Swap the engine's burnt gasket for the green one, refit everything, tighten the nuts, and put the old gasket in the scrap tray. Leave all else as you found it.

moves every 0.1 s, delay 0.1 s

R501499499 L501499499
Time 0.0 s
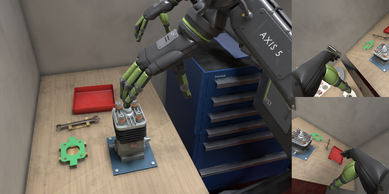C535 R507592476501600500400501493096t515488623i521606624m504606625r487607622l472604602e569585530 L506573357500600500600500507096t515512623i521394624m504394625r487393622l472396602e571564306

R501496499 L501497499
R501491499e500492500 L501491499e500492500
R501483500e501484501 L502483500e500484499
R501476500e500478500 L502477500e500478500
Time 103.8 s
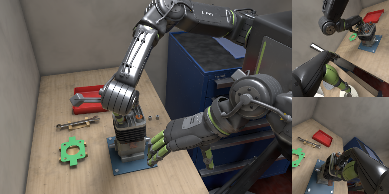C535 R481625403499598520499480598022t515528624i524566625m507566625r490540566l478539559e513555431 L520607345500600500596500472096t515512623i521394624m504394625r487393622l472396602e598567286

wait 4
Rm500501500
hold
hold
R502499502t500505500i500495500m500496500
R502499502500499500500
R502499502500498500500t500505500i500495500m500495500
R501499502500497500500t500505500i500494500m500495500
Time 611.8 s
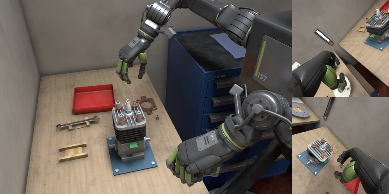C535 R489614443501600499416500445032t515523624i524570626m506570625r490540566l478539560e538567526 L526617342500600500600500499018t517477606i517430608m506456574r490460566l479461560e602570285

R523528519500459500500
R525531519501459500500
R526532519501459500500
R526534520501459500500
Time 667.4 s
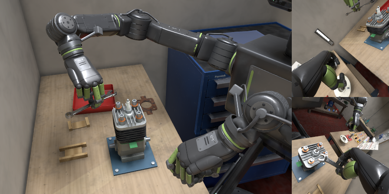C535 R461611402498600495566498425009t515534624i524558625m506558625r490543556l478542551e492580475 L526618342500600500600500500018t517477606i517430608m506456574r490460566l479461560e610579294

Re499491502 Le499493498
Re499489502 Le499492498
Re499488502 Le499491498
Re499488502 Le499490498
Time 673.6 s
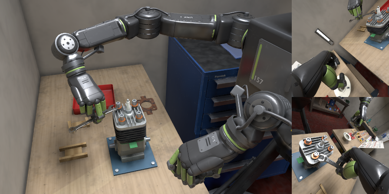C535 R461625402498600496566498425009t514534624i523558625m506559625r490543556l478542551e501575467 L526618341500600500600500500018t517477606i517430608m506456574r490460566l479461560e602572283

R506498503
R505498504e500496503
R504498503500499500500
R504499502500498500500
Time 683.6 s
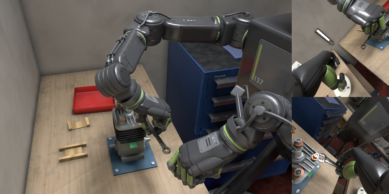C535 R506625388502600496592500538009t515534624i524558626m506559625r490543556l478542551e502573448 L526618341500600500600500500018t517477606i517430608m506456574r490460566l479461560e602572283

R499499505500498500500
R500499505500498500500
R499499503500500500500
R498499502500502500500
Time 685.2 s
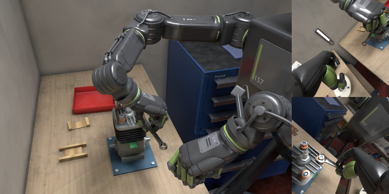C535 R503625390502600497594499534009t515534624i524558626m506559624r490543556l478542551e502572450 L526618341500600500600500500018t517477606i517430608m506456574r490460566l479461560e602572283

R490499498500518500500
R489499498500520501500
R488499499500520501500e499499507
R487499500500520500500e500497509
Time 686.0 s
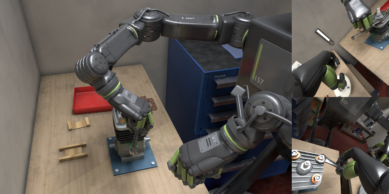C535 R493625388501600496598498478009t514535624i524558626m506560625r490543556l478542551e501573458 L526618341500600500600500500018t517477606i517430608m506456574r490460566l479461560e602572283

R487499505500520501500
R488499506500520500500e501499517
R488499506500519500500e502498517
R490499507500516501500e501497514
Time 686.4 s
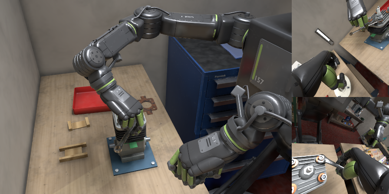C535 R487625390500600496586498450009t515535623i524559626m506561625r490543556l478542551e501574464 L527618341500600500600500500018t517477606i517430608m506456574r490460566l479461560e602572283

R493499506499512501500
R495499504
Rt501506499i499494498m500492497
hold
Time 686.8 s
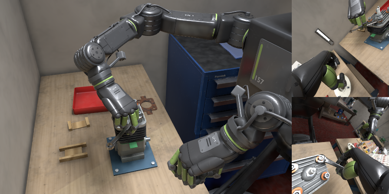C535 R485625391500600496578498438009t515536623i524559626m506561625r490543556l478542551e501573469 L527618341500600500600500500018t517477606i517430608m506456574r490460566l479461560e602572283

hold
R504499500500491501500
R508499498500484501500
R508500498501486500500
R506499499500492500500t500509497
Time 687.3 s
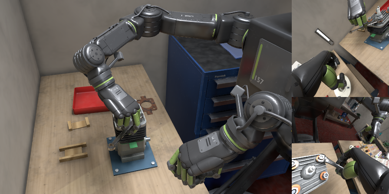C535 R486625390499600496585498447009t515534624i524558626m507559625r490543556l478542551e501574466 L526618341500600500600500500018t517477606i517430608m506456574r490460566l479461560e602572283

R503498499
R502499500500500500500
R499499501501504500500
R497499501500507500500
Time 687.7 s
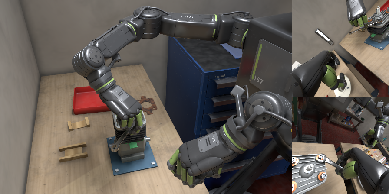C535 R487625389500600496588498453009t515534624i524558625m507559625r490543556l478542551e501574464 L526618341500600500600500500018t517477606i517430608m506456574r490460566l479461560e602572283

R497499500
R500499499
R504498498500496500500
R506498497500492500500e500496489
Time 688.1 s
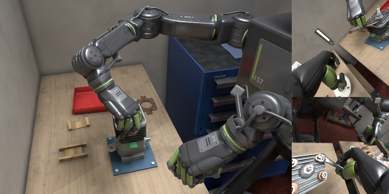C535 R486625389500600496585498448009t515534624i524558625m507559625r490543556l478542551e501574465 L526618341500600500600500500018t517477606i517430608m506456574r490460566l479461560e602572283

R504499497e500497491
hold
R498499500500503500500
R497499499500505500500
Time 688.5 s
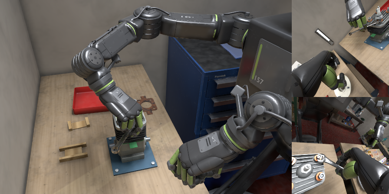C535 R487625388500600496589498454009t515534624i524558625m507559625r490543556l478542551e501573463 L526617341500600500600500500018t517477606i517430608m506456574r490460566l479461560e602572283

R498497497
R500497495500500500500
R501497493
R500498493
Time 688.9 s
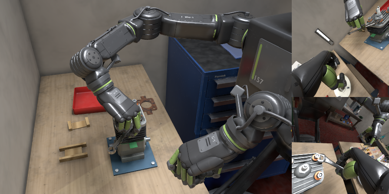C535 R486625387500600496587498450009t515534624i524558625m507558625r490543556l478542551e501573461 L526618341500600500600500500018t517477606i517430608m506456574r490460566l479461560e602572283

R500499496
hold
Rm499496498
hold
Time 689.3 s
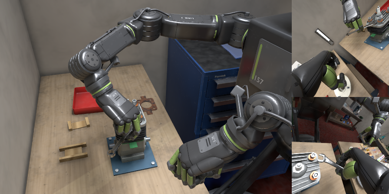C535 R486625384500600496587498451009t515534624i524558625m507559625r490543556l478542551e501574459 L526618341500600500600500500018t517477606i517430608m506456574r490460566l479461560e602572283

R501498501
R501493501
R501486501
R501478501
R499473500500499501500
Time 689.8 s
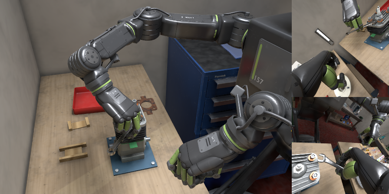C535 R486622384500600496587498451009t515534624i524558625m506559624r490543556l478542551e501573459 L526618341500600500600500500018t517477606i517430608m506456574r490460566l479461560e602572283

R493474497500493501500
R487482494500488500500
R484497492500486500500
R485511492500487500500
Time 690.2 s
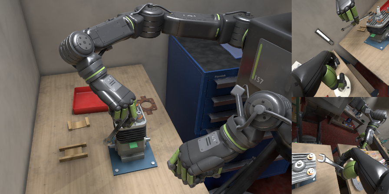C535 R483612383500600496591499459009t515534624i524558625m506559624r490543556l478542551e502569451 L526617342500600500600500500018t517477606i517430608m506456574r490460566l479461560e602572283

R492519496500492500500
R499522500e502509492
R501518503
R501513503
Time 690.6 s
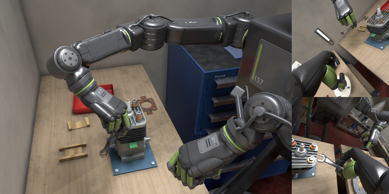C535 R478619380500600496596498471009t515534624i524558625m506559624r490543556l478542551e504573440 L526618341500600500600500500018t517477606i517430608m506456574r490460566l479461560e602572283

R501509502
R501505501
hold
hold
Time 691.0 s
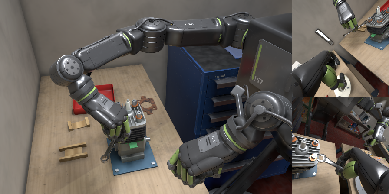C535 R478625380500600496596499471009t515534624i524558625m506559624r490543556l478542551e503575441 L526618341500600500600500500018t517477606i517430608m506456574r490460566l479461560e602572283

hold
R501499502
hold
R502499503500498500500
R504499505500496500500
R504498506
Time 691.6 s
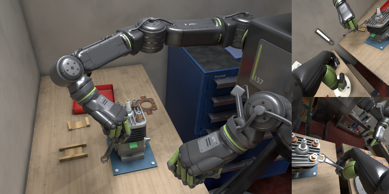C535 R478625380500600496596499472009t515534624i524558625m506559624r490543556l478542551e503575441 L526618341500600500600500500018t517477606i517430608m506456574r490460566l479461560e602572283

R502498506
R502499505500498500500
R502499505
R501499505
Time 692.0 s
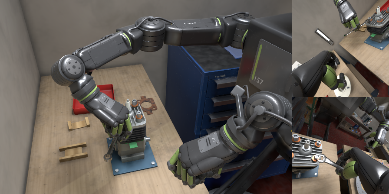C535 R479625382500600496597499475009t515534624i524558625m506559624r490543556l478542551e503575443 L526618341500600500600500500018t517477606i517430608m506456574r490460566l479461560e602572283

R499499505500502500500
hold
hold
hold
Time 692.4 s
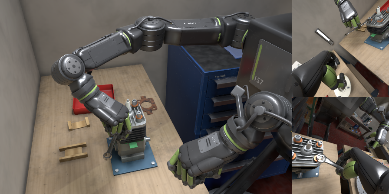C535 R479625383500600496597499474009t515534624i524558625m506559625r490543556l478542551e502575444 L526618341500600500600500500018t517477606i517430608m506456574r490460566l479461560e602572283

hold
hold
hold
R501498503500501500500
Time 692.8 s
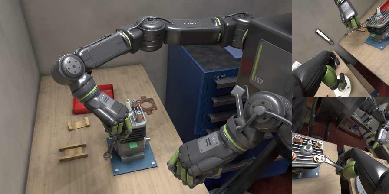C535 R479625383500600496597499475009t515534624i524558625m506559625r490543556l478542551e502575444 L526618341500600500600500500018t517477606i517430608m506456574r490460566l479461560e602572283

R500498504500502500500
R501498504500500501500
R503499504500497501500
R502499504500498500500
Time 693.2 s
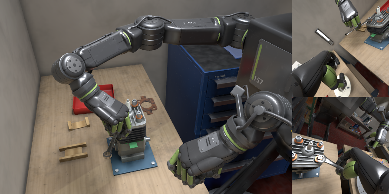C535 R479625384500600496597499474009t515534624i524558625m506559625r490543556l478542551e502575445 L526618341500600500600500500018t517477606i517430608m506456574r490460566l479461560e602572283

R500499503500501500500
R498499503500505500500
R496499503500509500500
R493499503499513500500
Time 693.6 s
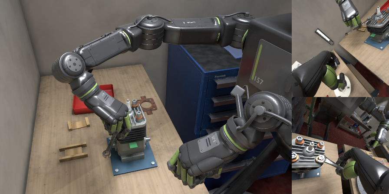C535 R478625385500600496596499470009t515534624i524558625m506559625r490543556l478542551e502575446 L526618341500600500600500500018t517477606i517430608m506456574r490460566l479461560e602572283

R491499504499516500500e498498511
R490498505500518500500
R490498506500519500500
R490499507499519500500
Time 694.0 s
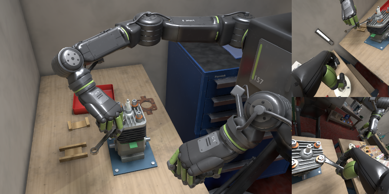C535 R474625386499600496585499448009t515534624i524558625m506559625r490543556l478542551e501575452 L526618341500600500600500500018t517477606i517430608m506456574r490460566l479461560e602572283

R491499508499518500500
R491499508500518500500
R491499508500518500500
R492499509500518500500e502495520
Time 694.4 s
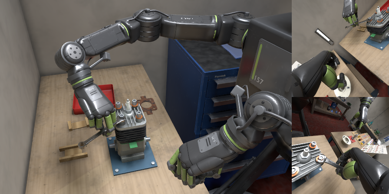C535 R469625389499600496567498426009t515534624i524558625m506559625r490543556l478542551e501575461 L526618341500600500600500500018t517477606i517430608m506456574r490460566l479461560e602572283

R493499510500518501500
R493499511500518501500
R494500511500518500500t502509498i499494498m500495499
R494500512499519500500
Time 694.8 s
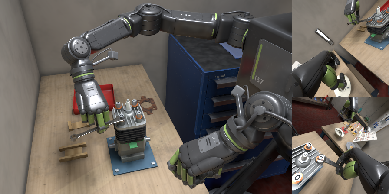C535 R466625393498600497544498410009t515535624i524558626m506560625r490543556l478542551e501573470 L526618341500600500600500500018t517477606i517430608m506456574r490460566l479461560e602572283

R495499513500519500500
R496499514500518500500e506493521
R496500513500517500500t502507498m499493497e506492518
R498499511500514500500
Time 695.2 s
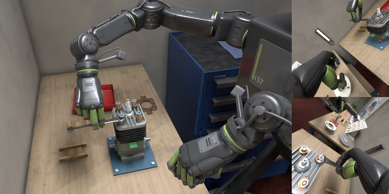C535 R463625397497600496518497402009t515536624i524559626m507561626r490543556l478542551e503571480 L526618341500600500600500500018t517477606i517430608m506456574r490460566l479461560e602572283

R499499510500511500500
R499500507
hold
hold
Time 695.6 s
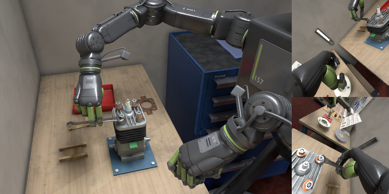C535 R462625399497600496505496400009t515536624i524559626m506561626r490543556l478542551e505570485 L526618341500600500600500500018t517477606i517430608m506456574r490460566l479461560e602572283

hold
R502500498501491501500
R503500494501484501500
R503500494501487500500
R502499496500493500500
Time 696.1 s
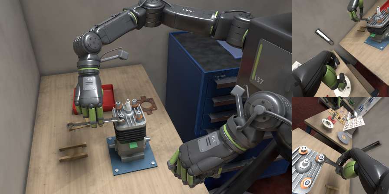C535 R463625398497600497517497401009t515534624i524558626m506559625r490543556l478542551e504571482 L526617342500600500600500500018t517477606i517430608m506456574r490460566l479461560e602572283

R501498497500497500500
R501498499
R499498502500504500500t501510497m500496498
R498498504500507500500
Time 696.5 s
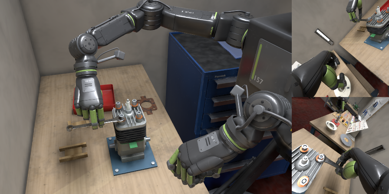C535 R463625397497600497523498403009t516534625i524558625m506559625r490543556l478542551e503572479 L526618342500600500600500500018t517477606i517430608m506456574r490460566l479461560e602572283

R499499503
R500499500
R500499497500496500500
R501499494500493500500
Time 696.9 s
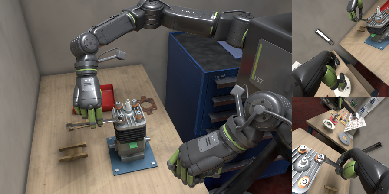C535 R462625398497600497517498401009t516534624i524558625m506559625r490543556l478542551e504571480 L526617342500600500600500500018t517477606i517430608m506456574r490460566l479461560e602572283

R501499495500495500500
R500498498
R499498502500503500500
R498498503500505500500
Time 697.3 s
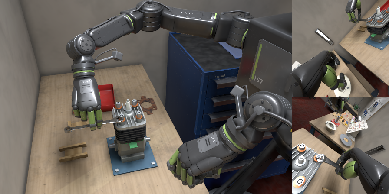C535 R462625396497600497524498403009t516534624i524558625m506559625r490543556l478542551e503572477 L526618341500600500600500500018t517477606i517430608m506456574r490460566l479461560e602572283

R497497501
R496497498500500501500e498498492
R495498495e498497489
R494498495500499500500
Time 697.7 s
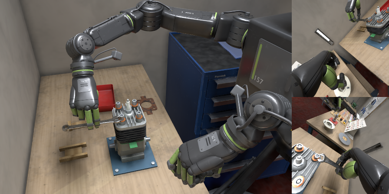C535 R460625396497600497520498402009t516534624i524558625m506559625r490543556l478542551e503572477 L526618342500600500600500500018t517477606i517430608m506456574r490460566l479461560e602572283

hold
hold
hold
hold
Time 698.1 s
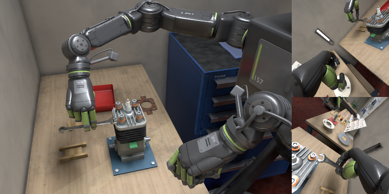C535 R458625394497600497521498402009t516534624i524558625m506559625r490543556l478542551e502572474 L526618341500600500600500500018t517477606i517430608m506456574r490460566l479461560e602572283

R501492500t500509497
R501485500
R501477500
R502472502500502500500
